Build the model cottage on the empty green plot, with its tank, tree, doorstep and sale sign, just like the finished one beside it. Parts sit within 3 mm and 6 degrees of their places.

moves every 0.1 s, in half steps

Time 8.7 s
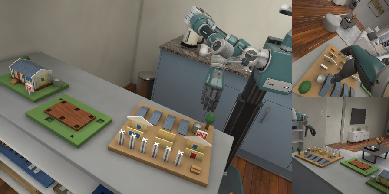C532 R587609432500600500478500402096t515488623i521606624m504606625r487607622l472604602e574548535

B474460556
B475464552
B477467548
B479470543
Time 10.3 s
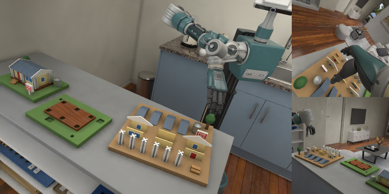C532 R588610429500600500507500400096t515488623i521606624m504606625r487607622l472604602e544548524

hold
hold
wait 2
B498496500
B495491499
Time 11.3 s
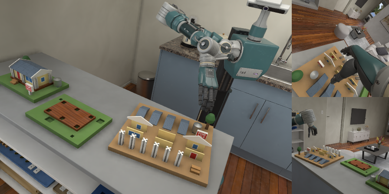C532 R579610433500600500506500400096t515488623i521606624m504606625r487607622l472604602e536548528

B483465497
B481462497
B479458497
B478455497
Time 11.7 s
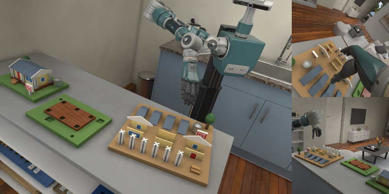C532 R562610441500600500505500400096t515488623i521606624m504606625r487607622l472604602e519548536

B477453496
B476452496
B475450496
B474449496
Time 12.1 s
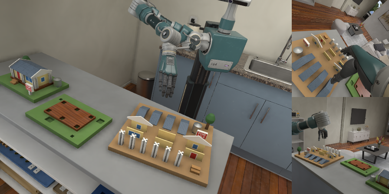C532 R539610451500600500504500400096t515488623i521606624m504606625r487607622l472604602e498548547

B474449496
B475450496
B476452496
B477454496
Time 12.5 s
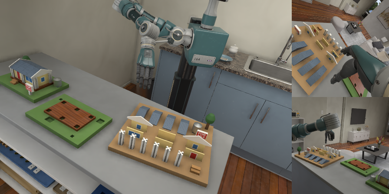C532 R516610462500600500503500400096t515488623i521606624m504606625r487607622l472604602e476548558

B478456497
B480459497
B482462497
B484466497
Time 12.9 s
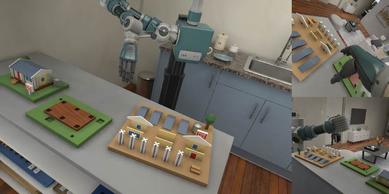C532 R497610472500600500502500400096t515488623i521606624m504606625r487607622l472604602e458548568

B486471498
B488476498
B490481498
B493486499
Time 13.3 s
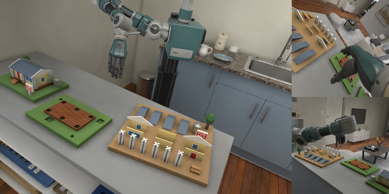C532 R486609477500600500501500400096t515488623i521606624m504606625r487607622l472604602e447548574

B496492499
hold
hold
hold
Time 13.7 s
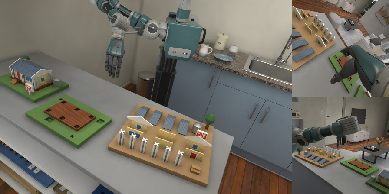C532 R484609478500600500501500400096t515488623i521606624m504606625r487607622l472604602e445548575

Rm500498500
Ri498500500m500481499r500489501l500498501
Ri496500500m500456485r500458494l502476507
Ri495500500m502446462r502437467l506446496
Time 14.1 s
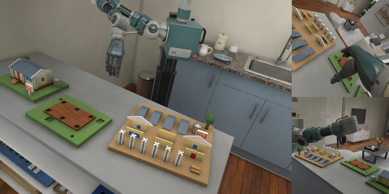C532 R484610478500600500501500400091t515488623i519605624m504582622r487588622l472596606e445548575

Rm502461457r503451448l507440467
Ri498500500m502484471l505464455
Rl501491466
Rm500499494l500501485
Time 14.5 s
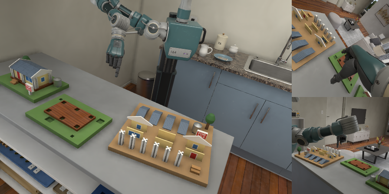C532 R484610478500600500501500400072t515488623i515605624m506543579r490539571l479538565e445548575

Rm500500495r500501495
hold
R500498497498500499500r500500498
R498498490498500496500r500500499e494514501
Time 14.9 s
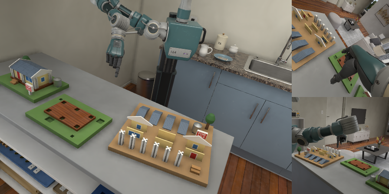C532 R483609478500600500501500400072t515488623i515606624m506543574r490540567l479539560e445548575

R495500483497500495500e490526497
R492500478495500493500e487536494
R490500471493500489500e485540493
R491502464492498488500e484550485
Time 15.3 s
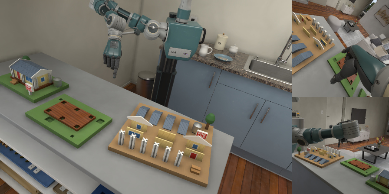C532 R482609473506600496501496400072t515488623i515606624m506543574r490540566l479539560e442555574

R491504457492498488500e482562478
R492508450490496487500e484566472
R495510442490496484500e487570466
R501512436490494484500e491570454
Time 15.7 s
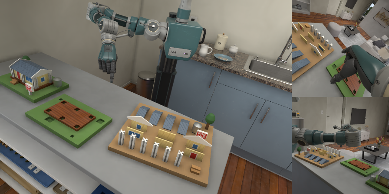C532 R480611462517598490503490401072t515488623i515606624m506543574r490540566l479539560e439570567

R508516429491492485500
R518518424490488487500e500572433
R530520419490486487500e508568427
R542518413489484488500e517558416
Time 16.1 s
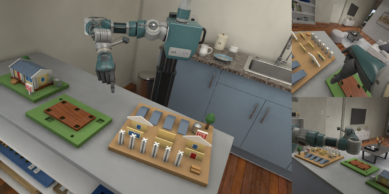C532 R482614448527595487509484402072t515488623i515606624m506543574r490540566l479539560e439586553

R559516409489482491500e527556403
R573512407489480494500e536546395
R587512406491478498500e545534394
R599512410492474504500e555520388
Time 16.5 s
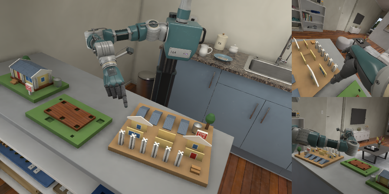C532 R498618425536592485523476406072t515488623i515606624m506543574r490540566l479539560e447595531

R611516417491470508500e564512390
R619520427491466514500e573502392
R623518435490464518500e578494401
R624514443488462524500e583482408
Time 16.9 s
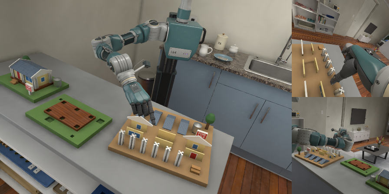C532 R519622410532594488545474414072t515488623i515606624m506543574r490540566l479539560e463596508

R623506450487464526500e588474414
R616498455486466527500e590466424
R608490462484466529500e591462435
R601484468483468530500e591456442
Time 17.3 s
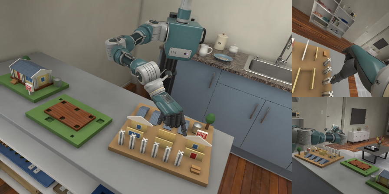C532 R546623398515598485573479435072t515488623i515606624m506543574r490540566l479539560e482589491

R591480474482472529500e586456454
R581474476482474529500e583460464
R572470481481476526500
R561474485483478525500
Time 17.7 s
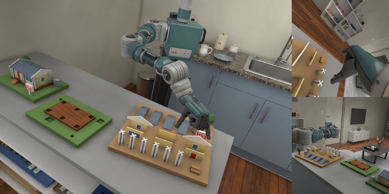C532 R562619393500597475586487451072t515488623i515606624m506543574r490540566l479539560e499580483

R553470486484482523500e564458485
R544474490486486520500e553460492
R535474492487490516500e545470493
R525482497491492511500e532484495
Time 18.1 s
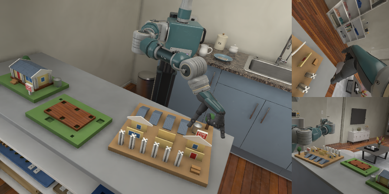C532 R573613389488592463593497464072t515488623i515606624m506543574r490540566l479539560e510572481

R517486498494494508500e525490497
R510492500496496505500
hold
hold
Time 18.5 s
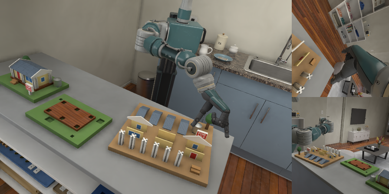C532 R574611388486591460594500467072t515488623i515606624m506543574r490540566l479539560e513571481

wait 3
R503498505
R504498508
hold
hold
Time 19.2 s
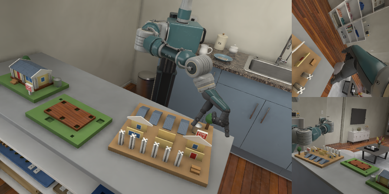C532 R575611389486591460594500467072t515488623i515606624m506543574r490540566l479539560e512570481

R500500503
R502512504t500506502i500495502
R502530504t500511502i500489502
R500552503t500511501i500489501
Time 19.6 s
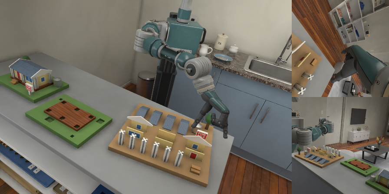C532 R575613389486591460594500467063t515494625i515599626m506543574r490540566l479539560e512572481

R502570501t500511500i500488500
R503584503t500509499i500490499
R502590504t500510500i500489500e505542497
R502592504t500511500i500495500
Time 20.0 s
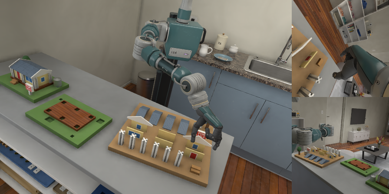C532 R575631389486591460594500467042t515507624i515584625m506543574r490540566l479539560e511580481

R502588504t500504500i500495500
R502580504t500503500i500496500
R502566504t500498500i500499500
R502544504t500508499i500491499m500500499r500501499l500501498
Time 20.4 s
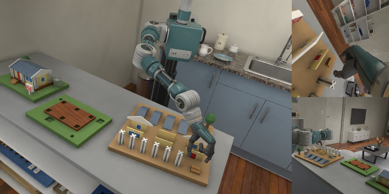C532 R575646388486591460594500467034t515512625i515579625m506543574r490540566l479539560e513590481

R502526504t500501500i500499500m501500500r500501500l500501499
R502514504t500505500i500495500m501500500
R502508504t500499500i500504500m500500501r500500501
hold
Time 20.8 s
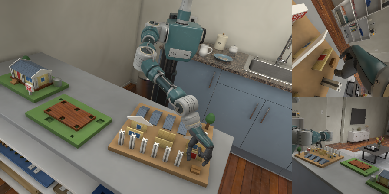C532 R575652389486591460594500467028t515517624i515575625m507543574r490541566l478539559e514593481

hold
hold
hold
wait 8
R506514499
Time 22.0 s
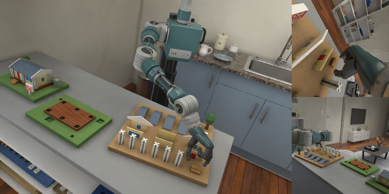C532 R575652388486591460594500467031t515515624i515579625m506543575r490540566l478539559e514593481

R510528498
R510534500502500501500
R506528502t500503500i500498500
R502518504t500505500i500496500
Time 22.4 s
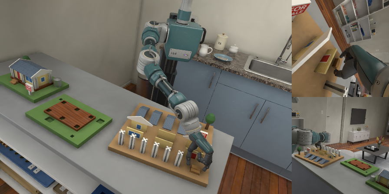C532 R576658388486591461594500467031t515515624i515579625m506543575r490540566l478540559e518597481

R502508504t500505500i500496500
Rt500504500i500496500
R502500504t500504500i500496500
hold
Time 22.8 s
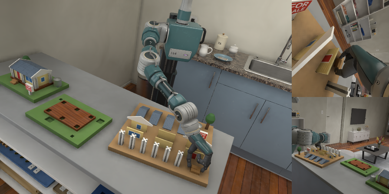C532 R576660388486591461594500467022t515521624i515573625m506543575r490540566l478540559e519598482

Rt500504500i500497500
Rt500504500i500497500
Rt499500500i499500500
Rt500501500i500498500m500500498r500500498l501500499
Rt500503500i500497500m500500497r500500497
Rl500500498
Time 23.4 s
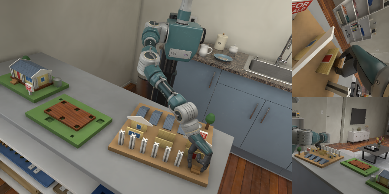C532 R576660388486591461594500467020t515523625i515572625m506544572r490540564l479540558e519598482

Rt500504499m500500498r500500498
Ri500497499
R502496504i500496499m500500499
R502486504
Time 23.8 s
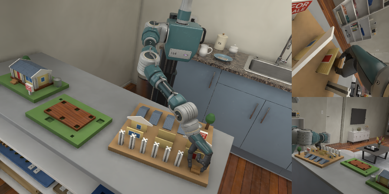C532 R576660388486591461594500467019t515524624i515572625m506544571r490540563l478540557e519598482

R500470503
R498450506
R494430508
R474416513500502500500e457448499
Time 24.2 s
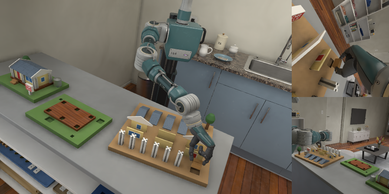C532 R575648388486591461594500467019t515524624i515572625m506544571r490540563l478540557e515592481

R455412517
R429424527500502500500
R411444533500504500500
R400466537
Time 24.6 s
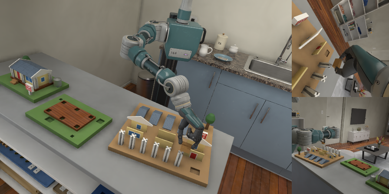C532 R561635393485591460594500465019t515524624i515572625m506544571r490540563l478540557e497582484

R397484538500504500500e407488538
R394496538e412494542
R394502538502504501500e420502548
R393506539e424506549
